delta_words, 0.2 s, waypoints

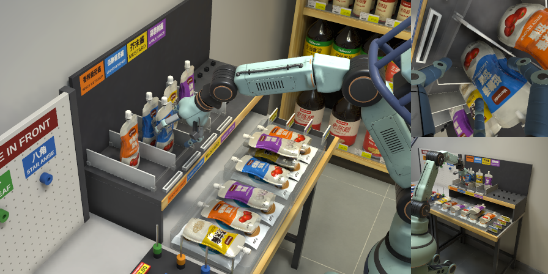R -51 951 1312, -54 80 26, -73 -60 34, 100, tips 0 -58 147, 51 29 147, -50 29 147. Base. Camera 1214, 3 60 80, 100 -4 0

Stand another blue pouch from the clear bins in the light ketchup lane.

R left 6 down 1 away 1 cw 2 tipleft 1 close 7t500505500i495497500m505497500 B500500500
